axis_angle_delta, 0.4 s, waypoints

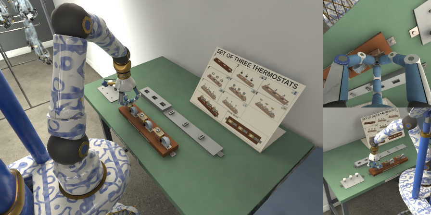R 336 302 912, 0 0 -100, 79 61 0, 13, tips 0 -15 132, 13 7 131, -12 7 132. Base. Camera 124 -490 1559, 34 68 -65, 89 -46 -2

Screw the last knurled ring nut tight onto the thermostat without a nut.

position: 0.0 0.0 0.1; rotation: 0.00 0.00 -1.00 48.7; gripper: 0.0; thumb: 0.0 0.4 -0.2; index: -0.5 -0.3 -0.3; middle: 0.5 -0.4 -0.3
base: 0.0 0.0 0.0
